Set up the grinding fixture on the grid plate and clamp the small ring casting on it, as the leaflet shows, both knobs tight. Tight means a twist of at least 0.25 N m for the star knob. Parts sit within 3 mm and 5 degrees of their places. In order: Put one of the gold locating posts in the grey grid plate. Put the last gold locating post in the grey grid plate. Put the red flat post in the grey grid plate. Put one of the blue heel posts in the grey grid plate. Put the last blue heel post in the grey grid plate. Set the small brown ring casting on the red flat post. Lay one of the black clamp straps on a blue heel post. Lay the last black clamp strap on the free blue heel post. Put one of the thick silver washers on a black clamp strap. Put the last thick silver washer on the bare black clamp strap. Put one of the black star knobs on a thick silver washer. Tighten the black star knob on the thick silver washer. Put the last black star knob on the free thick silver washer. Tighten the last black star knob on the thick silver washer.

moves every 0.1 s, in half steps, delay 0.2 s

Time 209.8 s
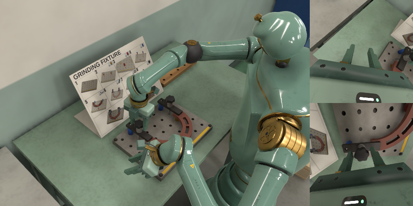C544 R491714438500600499594500466050e541660491 L484705384429569515522501598038e558693319

R502500500500388502500
R502500500500388502500
R500500500502388500500e503510495
R500498500502394502500
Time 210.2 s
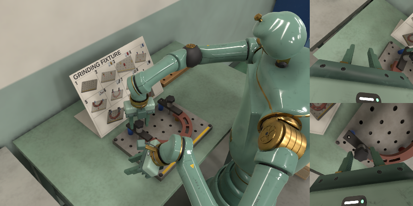C544 R491714438500600498588501547050e541665491 L484705384429569515522501598038e558693319

R502498500500434502500
R502500502500476500500
hold
R500498500500502500460
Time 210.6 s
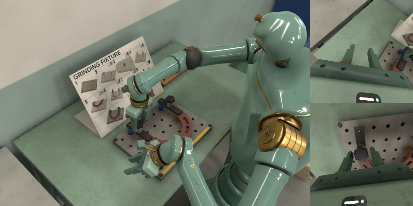C544 R491714439500600498554502584050e541666491 L484705384429569515522501598038e558693319

R500498498500502500460
R500498500500500500460
R502500500500500500490
R502500500500500500490
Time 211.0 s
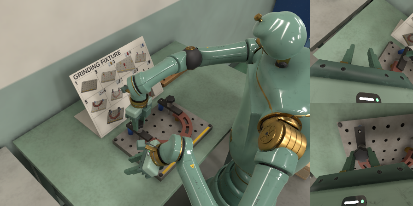C544 R490714438500600498554502584035e541666490 L484705384429569515522501598038e558693319

R502500500500500500490
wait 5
R502500500500544500500
R500500500500590500500
R500500500500606500500
R500500500498608500500
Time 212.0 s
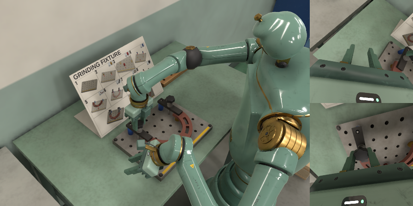C544 R490714438500600499578501562035e541664490 L484705384429569515522501598038e558693319

R500500502498608500500
R500500502498608500500
R500500502498608500500
R500500502498608500500e499478504
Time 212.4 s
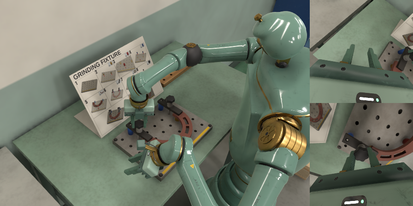C544 R490714438500600499599500487035e541661491 L484705384429569515522501598038e558693319

R500500502498608500500
R500500502498608500500
R500500502496608501500
R501500504496608501500
